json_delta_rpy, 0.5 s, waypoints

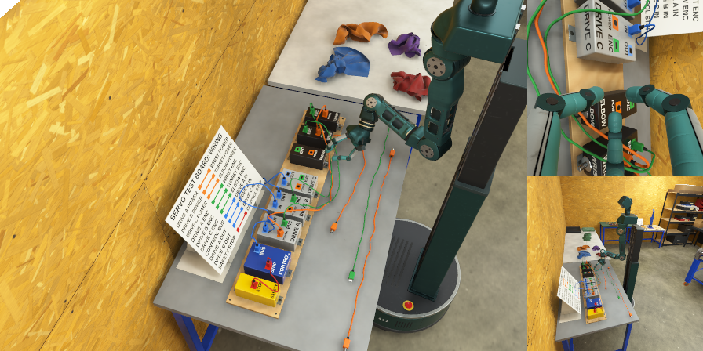R 382 67 135, 66 49 -57, 75 -40 52, 32, tips 0 -24 152, 21 12 152, -21 12 153. Base. Camera 5 1258 1556, 31 -54 -78, -90 -44 -5

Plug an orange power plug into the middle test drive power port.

{"arm": {"position": {"x": -33.4, "y": 68.2, "z": -23.9}, "rotation": {"roll": 17.1, "pitch": 26.1, "yaw": -8.6}, "grip": 0.22, "thumb": {"thumb_x": 0.0, "thumb_y": 0.8, "thumb_z": 0.0}, "index": {"index_x": 0.4, "index_y": 0.1, "index_z": 0.1}, "middle": {"middle_x": 0.0, "middle_y": -0.1, "middle_z": 0.0}}, "base": {"forward": 0.1, "left": 0.0, "turn_left": 0.0}}
